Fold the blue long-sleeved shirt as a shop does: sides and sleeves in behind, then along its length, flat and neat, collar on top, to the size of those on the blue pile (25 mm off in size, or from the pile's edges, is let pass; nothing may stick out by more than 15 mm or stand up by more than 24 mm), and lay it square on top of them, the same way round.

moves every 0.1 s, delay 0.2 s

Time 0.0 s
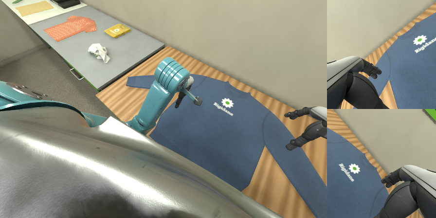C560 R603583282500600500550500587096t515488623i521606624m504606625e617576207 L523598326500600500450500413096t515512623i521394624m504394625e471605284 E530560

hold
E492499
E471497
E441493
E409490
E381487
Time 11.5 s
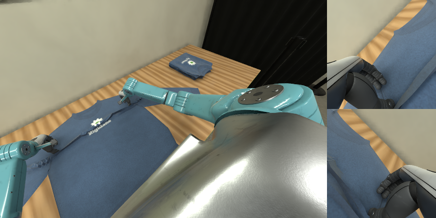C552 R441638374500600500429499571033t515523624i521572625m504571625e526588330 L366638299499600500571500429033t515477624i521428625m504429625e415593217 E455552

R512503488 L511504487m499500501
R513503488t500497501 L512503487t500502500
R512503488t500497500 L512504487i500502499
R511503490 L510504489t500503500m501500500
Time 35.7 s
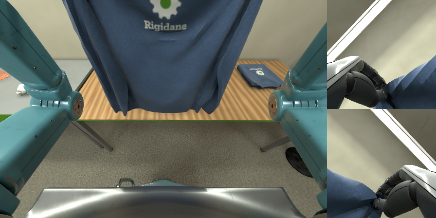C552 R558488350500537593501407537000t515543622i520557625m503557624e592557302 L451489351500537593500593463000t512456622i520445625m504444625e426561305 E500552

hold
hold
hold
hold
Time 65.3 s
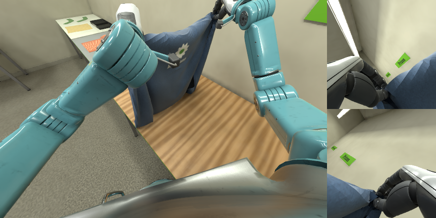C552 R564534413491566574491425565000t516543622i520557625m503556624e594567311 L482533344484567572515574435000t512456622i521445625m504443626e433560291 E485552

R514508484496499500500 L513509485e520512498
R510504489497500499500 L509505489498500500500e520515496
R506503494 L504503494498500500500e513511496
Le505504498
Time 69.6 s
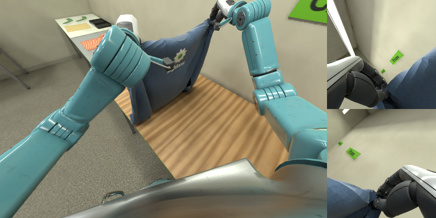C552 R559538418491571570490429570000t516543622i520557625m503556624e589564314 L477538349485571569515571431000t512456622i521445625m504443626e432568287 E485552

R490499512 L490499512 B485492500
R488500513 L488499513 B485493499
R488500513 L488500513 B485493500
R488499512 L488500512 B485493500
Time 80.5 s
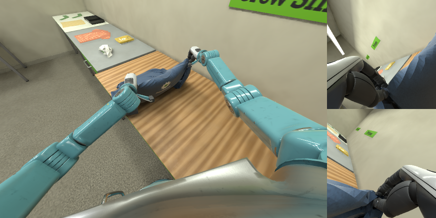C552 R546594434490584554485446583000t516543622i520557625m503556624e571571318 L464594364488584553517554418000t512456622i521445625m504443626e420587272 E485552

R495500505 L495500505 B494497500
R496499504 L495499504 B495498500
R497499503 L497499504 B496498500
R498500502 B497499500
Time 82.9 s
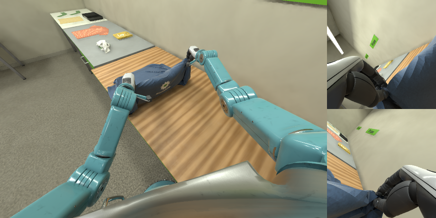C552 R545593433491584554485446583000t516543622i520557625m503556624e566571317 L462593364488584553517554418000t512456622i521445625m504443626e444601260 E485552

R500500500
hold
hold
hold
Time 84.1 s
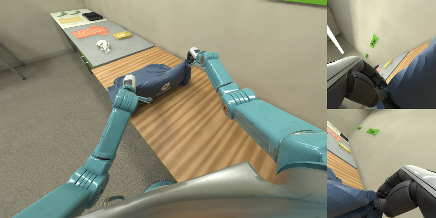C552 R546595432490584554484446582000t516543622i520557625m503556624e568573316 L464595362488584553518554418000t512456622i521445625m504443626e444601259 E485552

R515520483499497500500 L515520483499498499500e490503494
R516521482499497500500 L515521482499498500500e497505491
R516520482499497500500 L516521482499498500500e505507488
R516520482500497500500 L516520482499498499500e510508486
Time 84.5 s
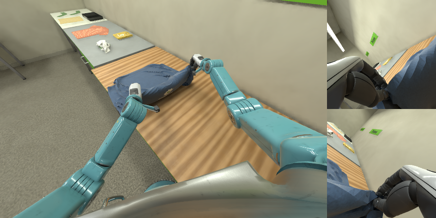C552 R552603425488585552481447583000t516543622i520557625m503556624e575579311 L469603356487585552521553418000t512456622i521445625m504443626e440603256 E485552

R516521482500497500500 L516520482499497499500e505506489
R515521482499497500500 L516520482499497500500e500503493
R516520483499497500500 L515521483e502503492
R516520482499497500500 L515521482499498500500e507505489
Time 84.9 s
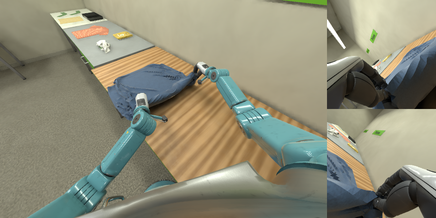C552 R559613416486585551477447582000t516543622i520557625m503556624e585586302 L477613347485585550524552418000t512456622i521445625m504443626e442606251 E485552

R515521482499497500500 L516520482499498500500e506504492
R515521482499497500500 L516520482499497500500e502502496
R516520483499498500500 L515521483e504501496
R516520482499498500500 L515521482499498499500e503501498
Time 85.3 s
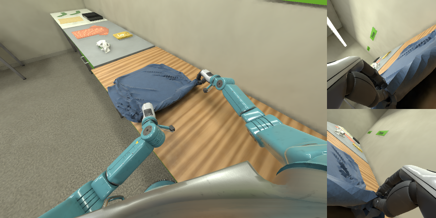C552 R565620410484585550474448582000t516543622i520557625m503556624e591587297 L483620341484585549526552419000t512456622i521445625m504443626e444607248 E485552

R516520482499497500500 L516520482499498499500e504500499
R516521482499497500500 L516520482499497500500e503499503
R516520483499497500500 L516520482e503497506
R514519484499497500500 L514518484499498500500e503497507
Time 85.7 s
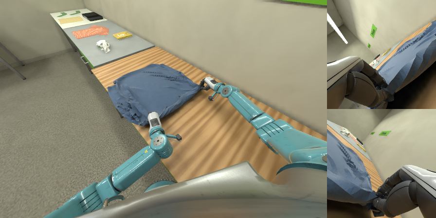C552 R571629402483586548471449581000t516543622i520557625m503556624e599587292 L489629333483586548529551419000t512456622i521445625m504443626e445607247 E485552

R512515486 L512516486499498499500e504498506
R509513489500498500500 L510512489e504498504
R506509492 L507508492499499500500e503498503
R503505496
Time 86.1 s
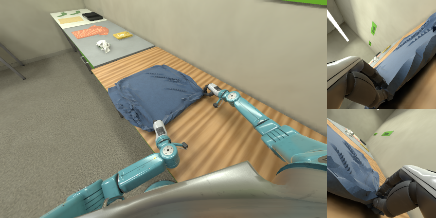C552 R577636396481587547469450581000t516543622i520557625m503556624e602588287 L495637326482586547532550420000t512456622i521445625m504443626e446606249 E485552

L501502499
hold
hold
hold
hold
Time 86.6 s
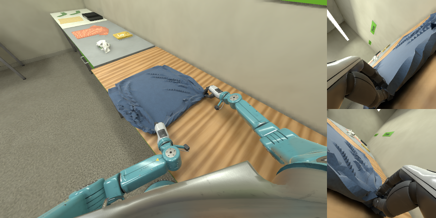C552 R578638394481586547468450580000t516543622i520557625m503556624e601590285 L496638325481587546533550420000t512456622i521445625m504443626e447606250 E485552

hold
B496499500
B484494501
R501499498 B470488501
R503498497500500500500 L502498497 B461485501
R502499498 B461486501
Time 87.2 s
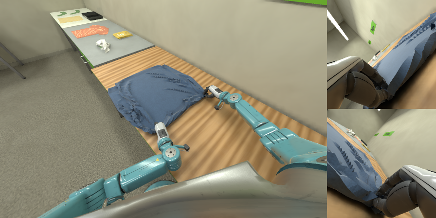C552 R578638394481587546468450580000t516543622i520557625m503556624e602590284 L496639325481587546533549419000t512456622i521445625m504443626e448606249 E485552

B469489502
B485494501
hold
hold
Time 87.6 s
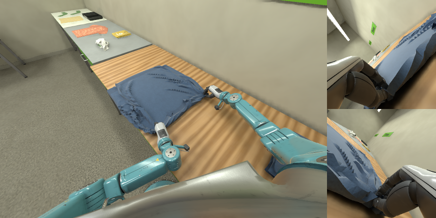C552 R578638395481586546468450580000t516543622i520557625m503556624e601590286 L496638325481587546532550420000t512456622i521445625m504443626e447606250 E485552

hold
hold
hold
hold
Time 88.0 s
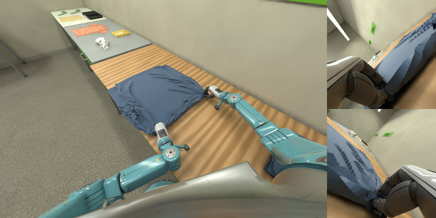C552 R578638394481587546468450580000t516543622i520557625m503556624e602589285 L496638325481587546533550420000t512456622i521445625m504443626e447606249 E485552

hold
hold
hold
hold
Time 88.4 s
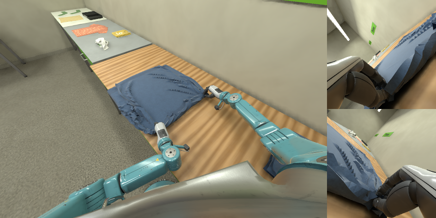C552 R578638394481587546468450580000t516543622i520557625m503556624e601589285 L496638325481587546533550420000t512456622i521445625m504443626e447606250 E485552

R500500500497499499500 L501500500497499499500
R501501499494498497500 L501501499494498497500e501497506
R502502498491497496500 L502501499491498496500e499495511
R503503498490497495500 L502502499490497495500e499494513
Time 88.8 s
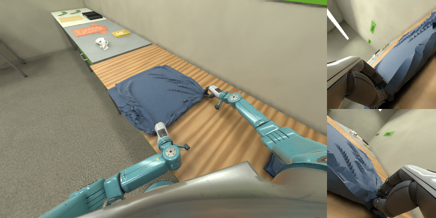C552 R578638394482588544466452581000t516543622i520557625m503556624e602589286 L496638325482588543534547419000t512456622i521445625m504443626e447606250 E485552

R503502498489497495500 L503502498489497495500e500493514
R503502498489497495500 L502502498489497495500e500492514
R503502498489497494500 L502501498489497495500e499492514
R503502498489497494500 L502501499489497495500e500492513
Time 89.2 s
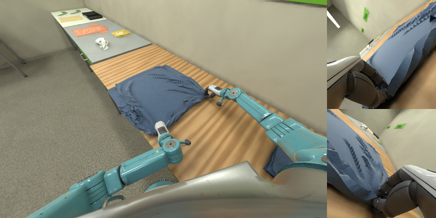C552 R580640393487595528459469586000t516543622i520557625m503556624e604582291 L497640323487595528541530414000t512456622i521445625m504443626e447603256 E485552

R502502498490497495500 L502502499490497495500e500493511
R501502498492498497500m501492496 L501502499492497496500i499520490
R501501499495499498500t501516493i500487494m501497498 L501501499495499498500t505484492i499512494m500506496e499496507
R501501500497500498500t500498500i500501499m501506501 L501500499497500499500t504503500i500498499m500496499
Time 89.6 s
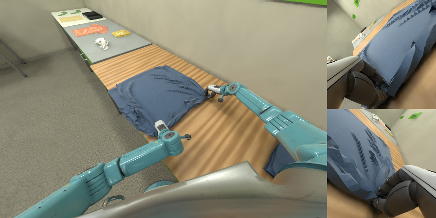C552 R581641391493599514454484588000t516543622i520557625m503556624e603579296 L498641322493599514546515413000t512456622i521445625m504443626e447600261 E485552

R501501500498500499500t499485502i500511500m501512501 L500500500498500499500t503517502i501488500m500489500e497496507
R500500500498500499500t499482502i500512501m501511501 Lt503520502i501487500m500489500e496495507
Rt499482502i500511501m500509501 L500500500499500499500t501517502i500489501
R500500500499500499500t499493500i500507500 L500500500498500499500t500506500i500496500e497495506
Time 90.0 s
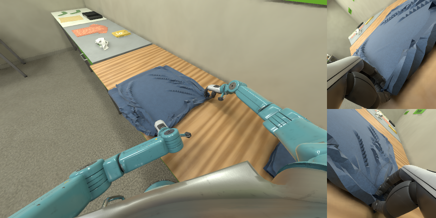C552 R581641391494599510454488588014t516534624i521563625m504564625e603578297 L498641322494599511546512412013t515465623i521438625m504436625e447599263 E485552

R500501500498500499500t500499500m500501500 L500501500498500499500t500501500e497495507
R500500499t500502500i500499500m500499500 L500501500t500499500i500501500e498495506
R503500496i500497500m500498500 L503500497e499497504
R506499493 L506500493499500500500e501497504
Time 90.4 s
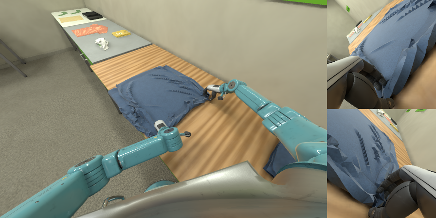C552 R581641391496600508454491588032t515524624i521572625m504570625e602577298 L498641322496600508546509412029t515475624i521431625m504431625e445597265 E485552

R509500489500501500500 L510500488499501500500e502497504
R511500487 L511499487500502500500e504498502
R512500487500502500500 L511500487500502500500m500501500
R511500488 L510500487
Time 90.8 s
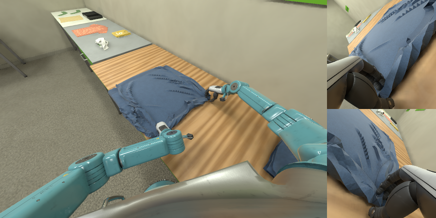C552 R584641387496600508455491589029t515525625i521569625m504568625e605577295 L501641318496600508545509411028t515475624i521432625m504431625e446595267 E485552

R509500489500502500500 L509499489500502500500
R507498491500502500500 L508498491500503500500
R506494492499503500500 L507494492500503500500
R506489493499503500500 L506489493500503500500
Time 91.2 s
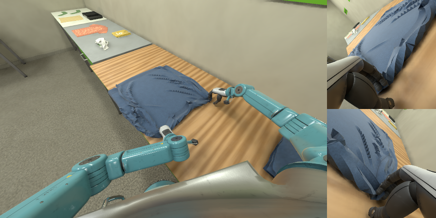C552 R589640382497600508457491590028t515525625i521569625m504568625e612575289 L506641313496600508542509410028t515475624i521432625m504432625e448596266 E485552

R506484494500503500500i500499501 L505484494500503500500
R504482494500503501500 L504482495500503500500
R502483496 L503483497
R502487498500502500500i500500499 L502487498499501500500
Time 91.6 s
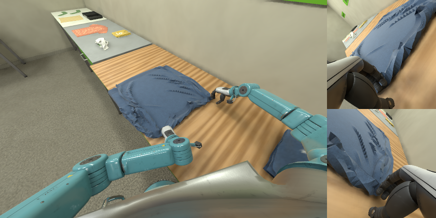C552 R591636380497600508461491592028t515525625i521568626m504568625e616572287 L508635311496600508539509408028t515475624i521432625m504432625e448596266 E485552

R501493499 L501493499499501500500
hold
hold
hold
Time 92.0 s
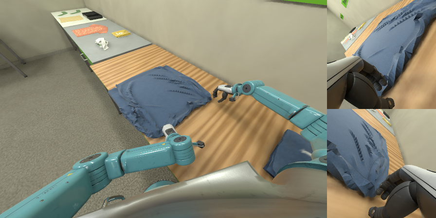C552 R591631379497600508463491593028t515525625i521568625m504568625e619569285 L509631310497600508537509408028t515475624i521432625m504432625e448595267 E485552

hold
hold
R494500499500499500500 L503500506500502500500e501496505
R487500498499499500500 L506500512500504500500e502493508
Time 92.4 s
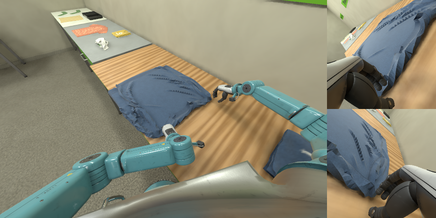C552 R591631379497600508463491593028t515525625i521568625m504568625e619569285 L508631310497600508537509408028t515475624i521432625m504432625e448595267 E485552

R478500496499498499500 L510500521499506500500
R472500496499497499500 L512500527498508499500
R469500496498497499500 L513499530498509499500e505485514
R468500497498497500500 L511499531499510499500e503480519
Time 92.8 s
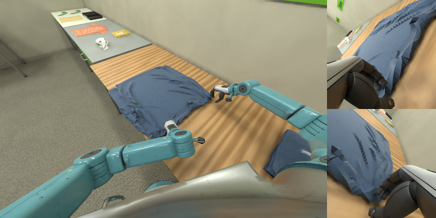C552 R583631377498600507460493591028t515525625i521568625m504568625e617570286 L512631318497600506529507405028t515475624i521432625m504432625e450592271 E485552

R469500498498497500500 L509499530499510499500e501480518
R471500499498497499500 L507500529498510499500
R473500502499497499500 L505499527498510499500
R475500504499497499500 L502499526499510499500e498486511
